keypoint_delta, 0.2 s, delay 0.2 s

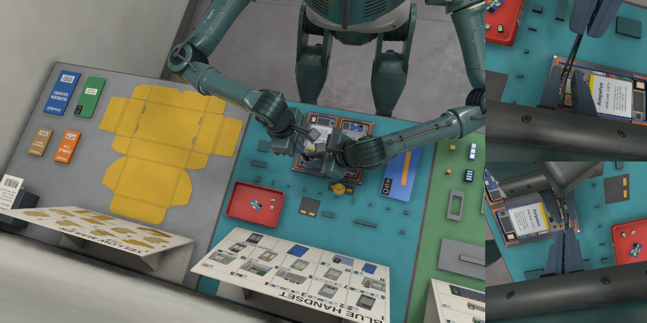R -67 1031 410, 22 97 -7, -29 0 -96, 1. L -42 1111 403, -68 71 20, 29 0 96, 15. Base. Camera 1178, -19 92 34, 98 20 0

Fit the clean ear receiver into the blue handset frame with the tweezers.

R501499500500499495502499504 L502499499 B500500500
